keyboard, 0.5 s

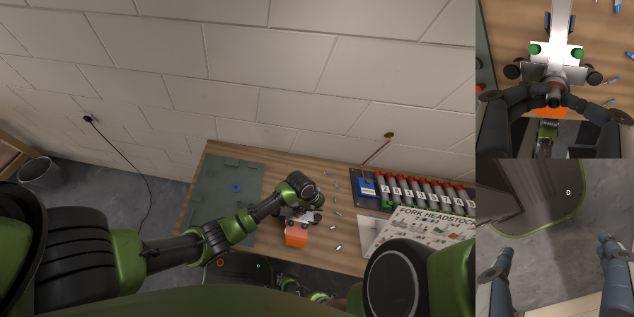R 205 1189 -85, 3 100 8, 37 -9 92, 126, tips 0 -75 146, 12 74 147, -12 74 147. L 280 778 236, 1 100 1, 98 -1 -20, 14, tips 0 16 126, 12 -15 128, -12 -16 130. Base. Camera 1727, 0 84 54, 100 0 0

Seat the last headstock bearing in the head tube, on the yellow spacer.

R> a1 L> a2 f16 w2 index 0 0 -1
